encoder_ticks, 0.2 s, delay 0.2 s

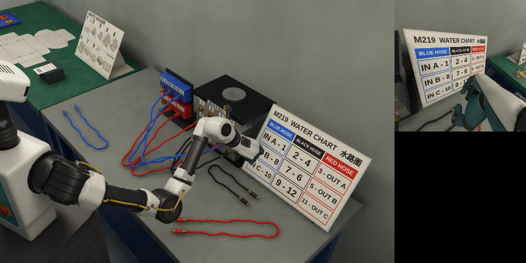R joints 39 30 88 1 -94 66, 569 -495 1047, 32 11 -94, 34 -94 0, 14, tips 17 26 106, 17 68 107, 6 43 75, -10 40 67, -21 39 59. Torso joints 363. Base. Camera -431 -821 2010, 68 37 -64, 48 -88 1
2495,2388,3054,2060,979,2794,14,17,26,106,17,68,107,6,43,75,-10,40,67,-21,39,59,363,0,0,2048

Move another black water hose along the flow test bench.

2404,2411,3097,2161,1054,2693,15,17,26,106,17,67,108,6,44,75,-10,40,66,-21,39,59,363,0,0,2048
